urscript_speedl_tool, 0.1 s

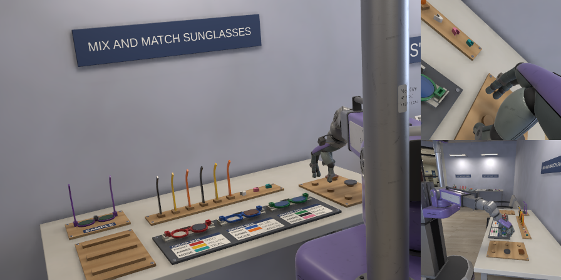R 322 469 1354, 0 100 0, -41 0 91, 51, tips 15 15 122, 24 80 123, 6 80 123, -8 31 78, -18 32 70. Base. Camera 534, -2 22 97, 99 10 0

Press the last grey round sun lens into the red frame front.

speedl(in_tool([-0.238, 0.023, 0.007, 0.00, 0.00, 0.00]), a=5)
rq_move(116)
set_thumb([0.000, 0.000, 0.000])
set_index([0.000, 0.000, 0.000])
set_middle([0.000, 0.000, 0.000])
set_ring([0.000, 0.000, 0.000])
set_little([0.000, 0.000, 0.000])
set_base([0.000, 0.000, 0.00])
